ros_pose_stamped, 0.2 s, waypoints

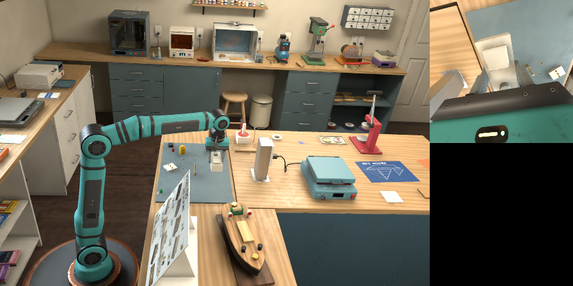R 653 216 170, 0 0 -100, -100 -6 0, 53. Base. Camera 537 -1240 1127, 6 86 -51, 100 -4 6
pose: {position: {x: 0.6533, y: 0.2162, z: 0.1702}, orientation: {x: -0.729, y: 0.684, z: 0.002, w: 0.000}}
gripper: {position: 0.0526}
base: {forward: 0.0000, left: 0.0000, turn_left: 0.000}

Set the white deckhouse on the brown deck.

pose: {position: {x: 0.6739, y: 0.1395, z: 0.1823}, orientation: {x: -0.741, y: 0.672, z: 0.001, w: -0.002}}
gripper: {position: 0.0446}
base: {forward: 0.0000, left: 0.0002, turn_left: 0.000}
